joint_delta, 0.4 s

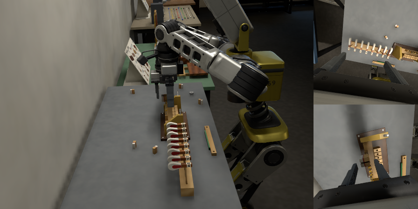R joints 109 33 -102 118 -76 82 -8, 354 -89 930, 0 -1 -100, -100 0 0, 48. L joints 149 64 -116 111 -57 108 -134, 331 300 1103, 0 0 -100, 0 -100 0, 110. Torso joints 339. Base. Camera 341 1230 1522, 3 -90 -43, -100 -1 -6

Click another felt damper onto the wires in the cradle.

R524554498483521525430500 L500500500501500500501500 B500500500
